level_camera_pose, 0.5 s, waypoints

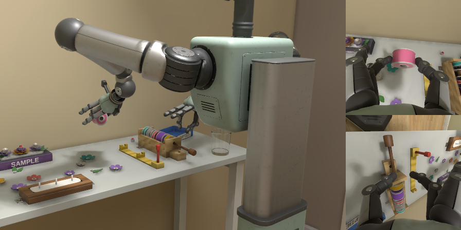R 59 443 1669, -40 86 -32, -66 -52 -54, 28, tips 0 -24 144, 23 103 129, 0 21 146, -23 103 129. L -286 392 1649, -50 60 62, 78 0 63, 49, tips 0 35 145, 23 -78 145, 0 -32 146, -23 -78 145. Base. Camera 585, 1 23 97, 100 -3 0
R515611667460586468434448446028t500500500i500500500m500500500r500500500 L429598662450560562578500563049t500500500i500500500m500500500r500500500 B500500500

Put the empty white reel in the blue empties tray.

R481612706499600499422499438032t500498501m500502501 L428598662450560562578499563035t500487498i500499500m500522494r500499500
